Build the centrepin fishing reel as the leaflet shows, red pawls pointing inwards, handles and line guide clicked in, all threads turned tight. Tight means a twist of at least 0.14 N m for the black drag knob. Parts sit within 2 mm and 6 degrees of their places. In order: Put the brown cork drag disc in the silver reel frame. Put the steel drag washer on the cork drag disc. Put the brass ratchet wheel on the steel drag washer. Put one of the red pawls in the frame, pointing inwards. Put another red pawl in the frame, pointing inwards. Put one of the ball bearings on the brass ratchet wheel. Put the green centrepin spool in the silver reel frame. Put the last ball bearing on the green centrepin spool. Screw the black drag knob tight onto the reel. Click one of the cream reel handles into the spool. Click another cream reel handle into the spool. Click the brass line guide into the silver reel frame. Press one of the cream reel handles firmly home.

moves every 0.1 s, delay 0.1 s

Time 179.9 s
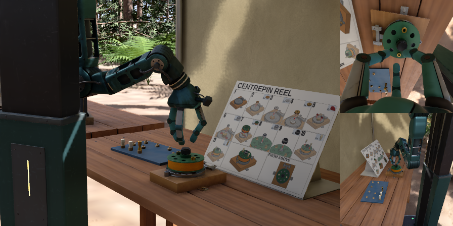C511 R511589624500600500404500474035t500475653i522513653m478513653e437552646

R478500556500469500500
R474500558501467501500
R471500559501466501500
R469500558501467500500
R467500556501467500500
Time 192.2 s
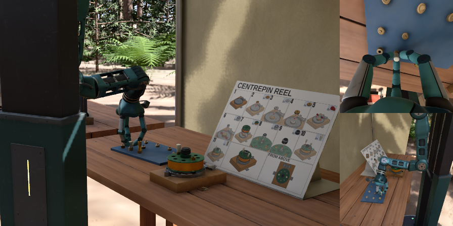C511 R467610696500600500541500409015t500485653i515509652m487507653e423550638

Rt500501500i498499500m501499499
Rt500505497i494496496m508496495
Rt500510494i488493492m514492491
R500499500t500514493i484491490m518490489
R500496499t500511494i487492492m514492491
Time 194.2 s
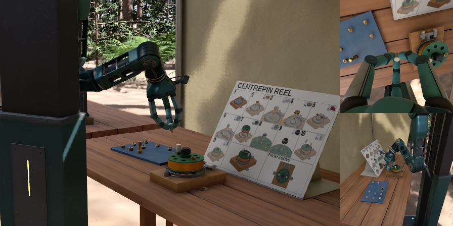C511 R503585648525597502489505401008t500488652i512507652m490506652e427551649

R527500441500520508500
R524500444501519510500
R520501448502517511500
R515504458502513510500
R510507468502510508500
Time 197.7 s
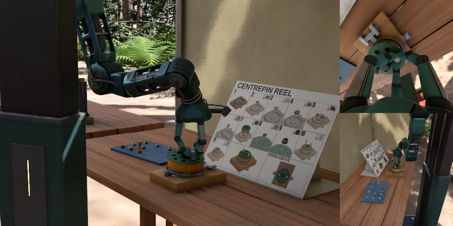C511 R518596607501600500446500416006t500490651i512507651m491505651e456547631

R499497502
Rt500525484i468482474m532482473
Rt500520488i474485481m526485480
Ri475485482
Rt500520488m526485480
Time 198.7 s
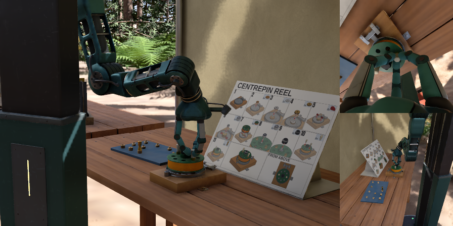C511 R518595608500600500446500416007t500489651i512507651m491505651e455548632

hold
R500500500500499500500t500516491i479488487m522487485
R500500500500497500500t500514493i483490490m519489488
Rt500512494i485491491m516490489
Rt500510495i487492493m515491491
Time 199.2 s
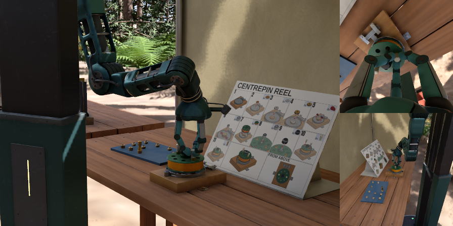C511 R518595608500600500448500415008t500489652i512507651m491505652e455547631

Ri488493494m513492492
Rt500509496i489494494m512492493
Rt500506497i492495496m509494495
R500499500t500502499i497498499m503498499
R500497500t500499500i500500499m499500500
R500493500i501500500
R500490501t500499499i501501499m499501499
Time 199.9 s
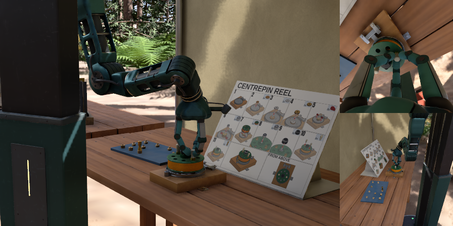C511 R518595608500600500448500415010t500487652i513508652m489506653e456547631

R500487505499498498500t500498499i502501500m499501499
R498487511498497496500t500494499i505503500m495503499
R494489522498494493500t500490501i508505501m491505500
R491491532497491491500i506503501
R487495543497488489500t500495501m494503501
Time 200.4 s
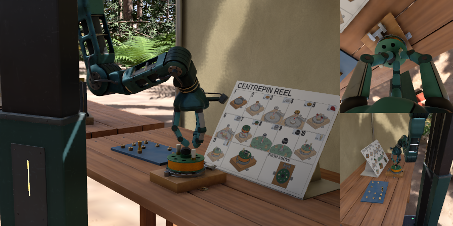C511 R517589613506600498452501412022t500481652i518510652m484509652e452549635

R484498552498485489500
R479500557499483491500t500499500
R476501558500483493500
R472501558501483496500
R469500557502483500500
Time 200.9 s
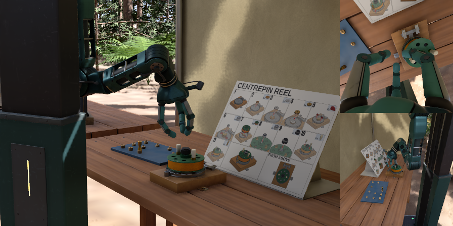C511 R508587640524597498478503403032t500476652i521512653m479512653e432552648

R467500555502483503500
R465502553502484505500
R463507551500485508500
R463513548498486510500
R466519542497488511500
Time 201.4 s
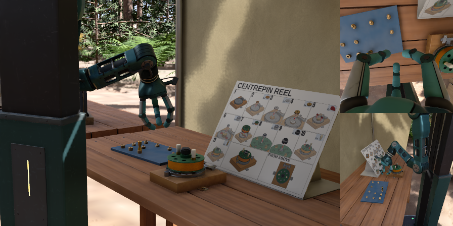C511 R493588667520598505505504400032t500476652i521512653m479512653e418550646

R472522535497490511500
R479522526497492509500
R485521518497495506500
R492516510498498504500
R497509504500499502500
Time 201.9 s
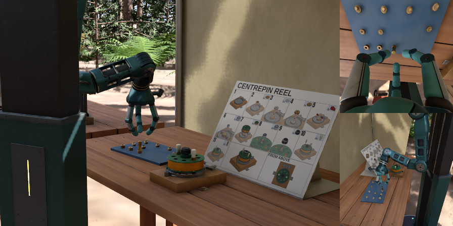C511 R476599686502600500524500403032t500476652i521512653m479512653e421550640

R499504501
R500501500
hold
hold
hold
R500505499t500505500i495497500m505497500
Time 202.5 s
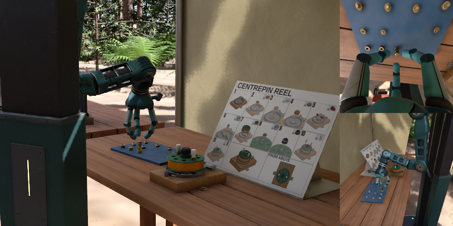C511 R476602687500600500525500403032t500476652i521512653m479512653e421550640

R500509498
R500511498t500505500m505497500
R500510499t500505500i495497500m505497500
R500507499t500505500i495497500m505497500
R500504500t500505500i495497500m505497500
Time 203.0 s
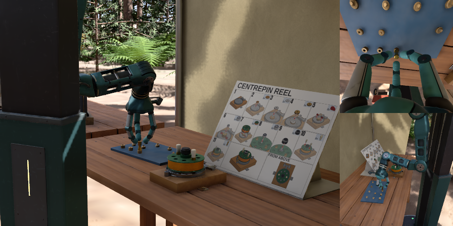C511 R476606687500600500525500403020t500482652i516509653m484509653e421550640

R500502500t500505500i495497500m505497500
Rt500505500i495497499m505497499
Rt500501500i498499499m503499499
Rt500505497i492495495m508495495
Rt500510494i486492491m514492491
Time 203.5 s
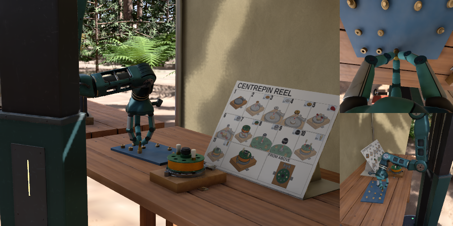C511 R476607686500600500525500403010t500487653i511507653m489507654e421550640

Rt500513493i483490489m517490489
R500498500
R500496500i484491490
R501490499500501500500
R502483497500502500500
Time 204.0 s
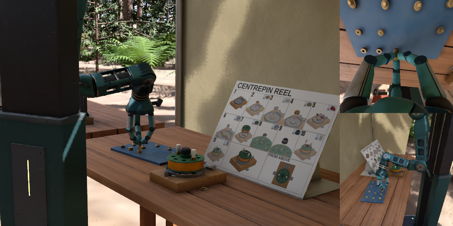C511 R476606686500600500525500403007t500488652i510506652m490506652e421550640

R506476492500506500500
R509472486500511500500
R514473479500517500500
R518476472499522500500
R522482464499527500500
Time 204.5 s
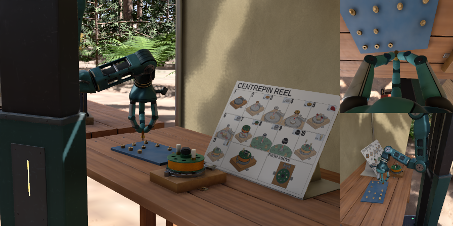C511 R480594681500600501509501400007t500488652i510506652m490506652e420550642

R524489459499531500500
R523496457499533500500
R522499457499534500500
R520500457499534499500
R518500456499534499500
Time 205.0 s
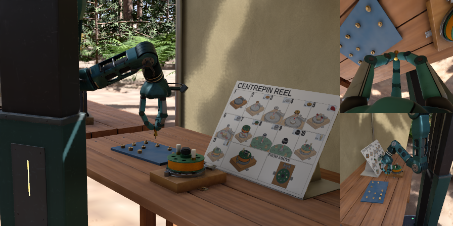C511 R491589659499600501454500411007t500488652i510506652m490506652e420550648

R515500456499534500500
R513501456499534500500
R511501456499534500500
R509501456499534500500
R507500456499534500500
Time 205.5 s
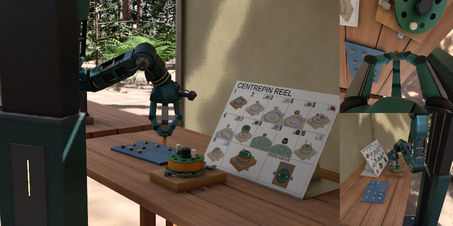C511 R498589636500600501411500455007t500488652i510506652m490506652e424551651

R505500456499534500500
R503500459499532500500
R501501462498530500500
R500504468498525500500
R499507475499520500500
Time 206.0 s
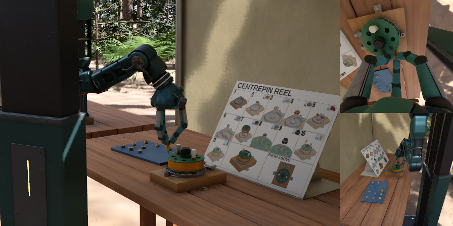C511 R500589614500600501401500513007t500488652i510506652m490506652e430551650

R499509483499513500500
R499510490499508500500
R500510495
R500508499500501500500
R500505500
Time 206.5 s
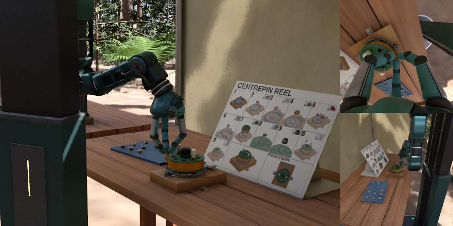C511 R500593605500600500406500535007t500488652i510506652m490506652e431552649

R500502500t500512493i485490491m515490490
R500501500
hold
hold
hold
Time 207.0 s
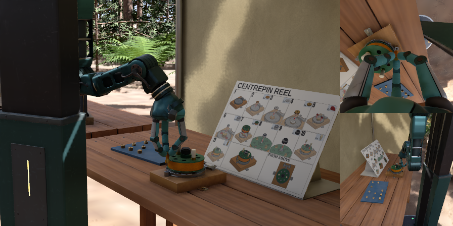C511 R500595605500600500406500535007t500488652i510506652m490506652e431552649

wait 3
R499500501t500520488i476485482m524485481
R498502501t500528481i467480470m534480469
R499508501t500529480i466479469m534479468
R500513500i466479469m534480469
R500512500i467480469m534480469
R500508500i467480469m534480469
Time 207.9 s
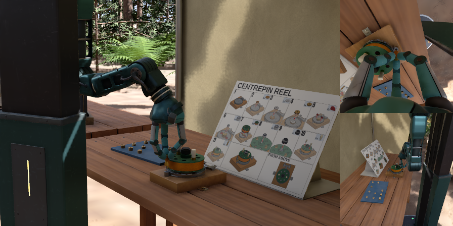C511 R499598605500600500406500535006t500488651i510506652m491505652e430551650

R500506500
R500506500
R500508500
R500510501
R499513501
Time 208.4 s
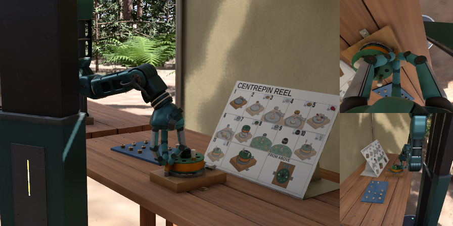C511 R499601605500600500406500535006t500489651i510505651m491505652e430551650

R500516501i467480470m534479469
R500516501
R500515501
R500509501
R500503501
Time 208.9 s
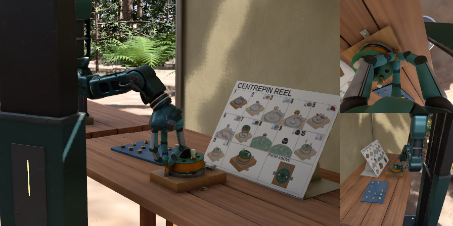C511 R499602605502600499407502535005t500489651i509505651m490506651e430551650

R500501501
R500500501
hold
hold
R500500501t500522487i473484479m528484478
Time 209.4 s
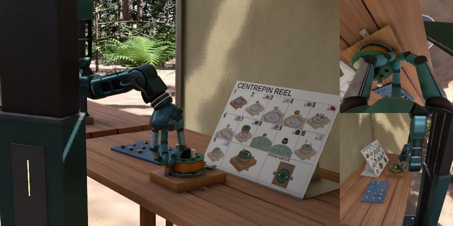C511 R499602605500600500407500535006t500488651i509505651m491505651e430552650

R500499501t500508496i490494494m510494494
R500496501t500499500i501500500m499500500
R500493501t500499500
R500488501
R500484501
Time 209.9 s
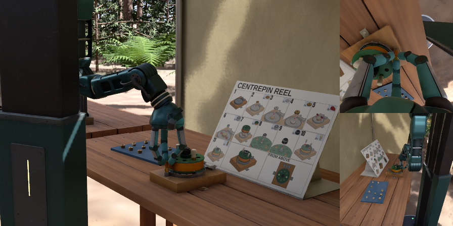C511 R499600605500600500407500535010t500486652i511506652m489507652e430551650

R500486500i501501500m498501500
R500490499t500499500i502501500
R500495499t500498501i502501501
Ri502501501
Rm499501501
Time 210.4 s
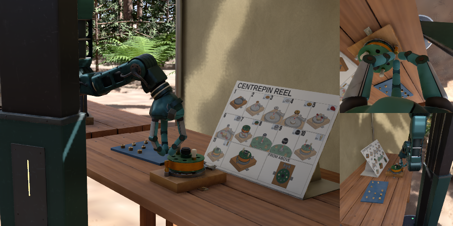C511 R499594605500600500406500535011t500486652i512507652m488507652e430551650

hold
Rt500497500i503502500m497502500
R500499500t500491500i508505500m493504500
R500497500t500486500i512507500m488507500
R501491500t500483500i515509500m485509500
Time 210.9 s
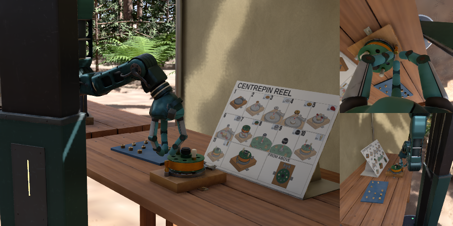C511 R499594606500600500406500535019t500482652i515509652m485509652e431551650

R501484500499500499500t500483500i516509500m484509500
R502474501497499495500t500482500i517510500m483510500
R503467502495497492500t500483500i516509500m484509500
R506460503493495488500
R510457503490493484500
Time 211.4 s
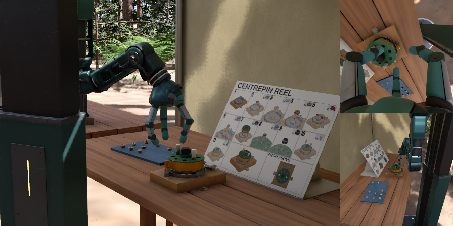C511 R500584606507600496406508533072t500455652i538522652m462522653e430551650

R517459504488489481500
R524466506486485481500
R530475507485483482500
R532483508485482483500
R530491507486483485500
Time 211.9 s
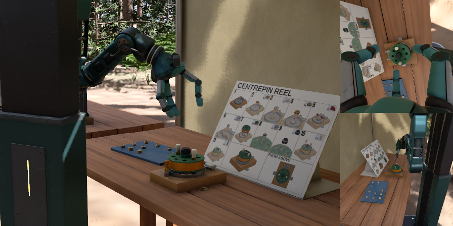C511 R510565607537591480409539511085t500449652i544525652m456525652e424551654

R526497505488485487500
R519500504491489489500
R512501502493493491500
R506501502495497494500
R502501501498499497500
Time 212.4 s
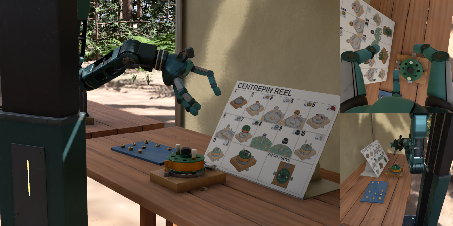C511 R524561610562574475422558477085t500449652i544525652m456525652e422550655

hold
hold
R500500500
hold
hold
R500499501501500502500t500506500i495497500m505497500
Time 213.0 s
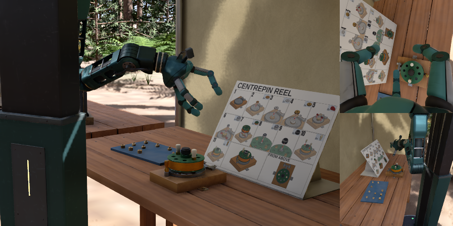C511 R525561610566571474425560474085t500449652i544525652m456525652e421550656

R499499501502500506500t500511500i490494500m510494500
R498499502504499511500t500512500i490494500m510494500
R497500503506500515500t500512500i490494500m510494500
R493504505508501520500t500512500i490494500m510494500
R488509508509501524500t500512500i490494500m510494500
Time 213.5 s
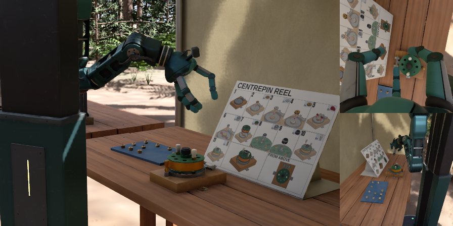C511 R523562612552583479415548478058t500464653i533519652m467519652e427551652

R483517511510501525500t500512500i490494500m510494500
R479526514510501525500t500502500i496497500m504497500
R478535516509501522500t500509497i489494496m511494496
R480541515507502518500t500502500i498499500m502499500
R483544512506501513500t500503499i497498499m503498499
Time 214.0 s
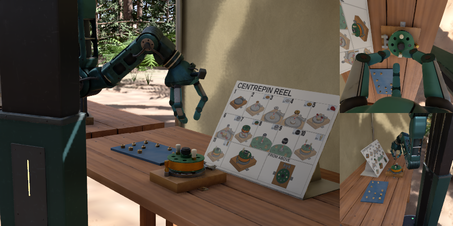C511 R513575619512599495402512485029t500477651i520511651m481511651e437552646

R488541508504500509500t500512495i485491492m515491492
R493533505502500505500t500500501i500500501m500500501
R497525502t500504499i494497498m506497498
R500516500500500501500t500512495i485492492m515492492
R500509500t500497502i504503503m496503503
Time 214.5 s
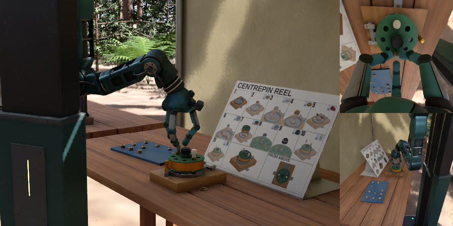C511 R508593622500600500401500486015t500483650i513508649m487508649e433552648

Ri508505505m492505505
Rt500490504i511506505m490506505
Rt500496501i506503502
Ri502501500m499501500
Rt500504500i497498500m504498500
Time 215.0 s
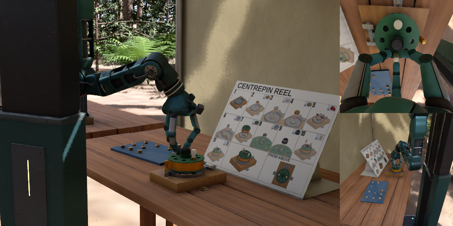C511 R508595622500600500401500486028t500478653i519511653m480511653e432552648

Rt500505500i495497500m506497499
Rt500505500
R500500500t500506500i495497500m506497500
Rt500505500i495497500m505497500
Rt500505500i495497500m505497500
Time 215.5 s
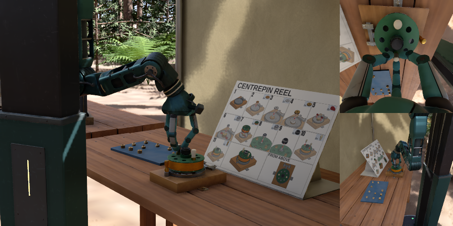C511 R508595622500600500401500486015t500485653i514508653m487508653e432552648

Rt500501499i495497499m501499499
Rt500503499i497498498m504498498
Rt500506497i492496495m509495495
Rt500508496i491495494m511494494
hold
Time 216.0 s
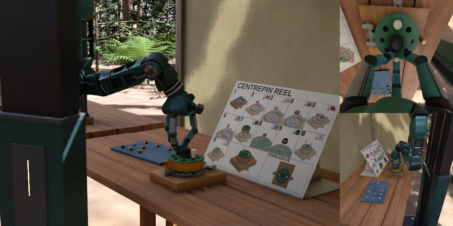C511 R508595622500600500401500486010t500487653i511506653m488507653e432552648

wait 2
Rt500504499i496497498m505497498
Rt500500501i500500501m500500501
Rt500499500i501500500m499500500
Rt500498499i501501499m499501499
Rt500498499i502501499m498501499
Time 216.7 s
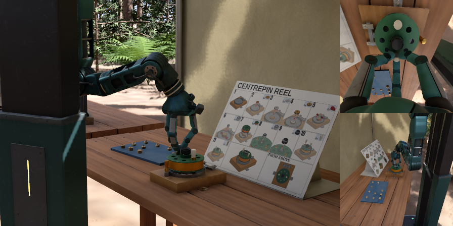C511 R508595622500600500401500486012t500486653i512507653m487507654e432552648

Rt500497499i502501499m498501499
Rt500496500i504502500m496502500
hold
hold
hold
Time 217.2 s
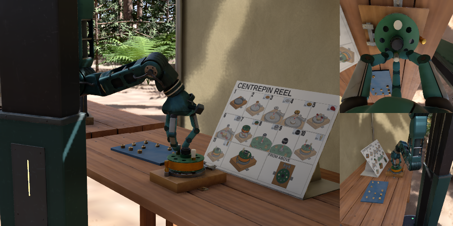C511 R508595622500600500401500486020t500482652i516509652m484509652e432552648

R500499500
R500496500
R500491500
R500485500
R500486500
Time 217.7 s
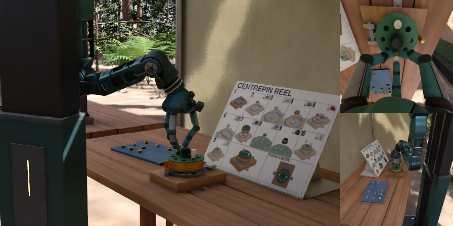C511 R508592622500600500401500486022t500481652i517510652m483510653e433552648

R500493500
hold
hold
R500499500t500497500i503502500m498501500
R501497500500500499500t500491500i507504500m493504500
R502491501499499495500t500486500i512507500m488507500
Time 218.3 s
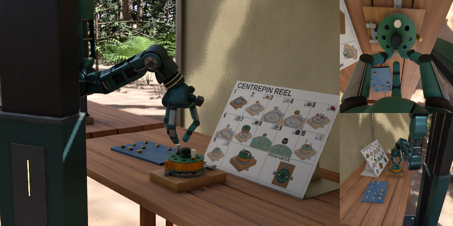C511 R508589622500600500401500486024t500480652i518510652m482510653e434552647

R502484501497498491500t500483500i515509500m485509500
R504477503496496487500t500482500i516509500m484509500
R507474505494494483500t500482500i516510500m484509500
R514474507493490480500i512507500m488507500
R520476509491486478500t500493500
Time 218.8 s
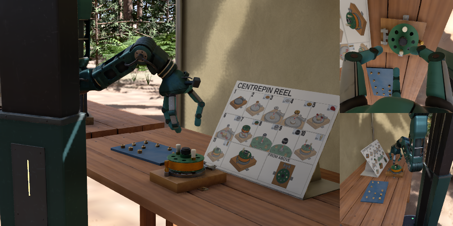C511 R511578623522597493405521478074t500454652i539522652m461522653e428551650

R526482510490484478500
R528490510489483479500
R527496510489484481500
R523499509490486484500
R517501506493490487500
